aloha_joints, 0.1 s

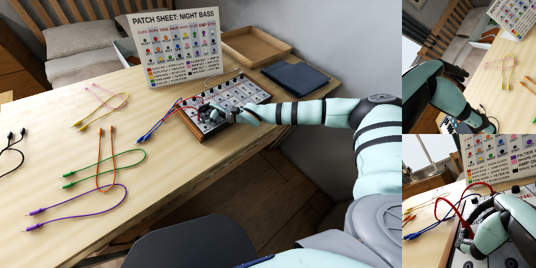R joints 68 68 -87 101 -127 -15 -77, 530 -119 861, -11 91 -41, 99 12 0, 4, tips 16 27 90, 16 50 92, 5 38 52. L joints 28 138 8 101 152 -82 46, 424 343 1250, 0 0 -100, -100 0 0, 81, tips 13 10 103, 18 -89 104, 3 -90 105. Torso joints 200. Base. Head -14 46. Camera 163 -20 1308, 54 -17 -83, -24 -97 4
[0.493, 2.406, 0.142, 1.755, 2.657, -1.433, 0.808, 1.00, 0.013, 0.010, 0.103, 0.018, -0.089, 0.104, 0.003, -0.090, 0.105, 1.189, 1.192, -1.510, 1.757, -2.209, -0.260, -1.337, 0.05, 0.016, 0.027, 0.090, 0.016, 0.050, 0.092, 0.005, 0.038, 0.052, 0.200, 0.000, 0.000, 0.000, -0.248, 0.799]

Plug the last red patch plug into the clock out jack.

[0.495, 2.406, 0.141, 1.756, 2.657, -1.433, 0.809, 1.00, 0.013, 0.010, 0.103, 0.018, -0.089, 0.104, 0.003, -0.090, 0.105, 1.227, 1.225, -1.516, 1.798, -2.208, -0.237, -1.320, 0.16, 0.015, 0.021, 0.091, 0.015, 0.057, 0.091, 0.005, 0.038, 0.056, 0.200, 0.000, 0.000, 0.000, -0.248, 0.799]
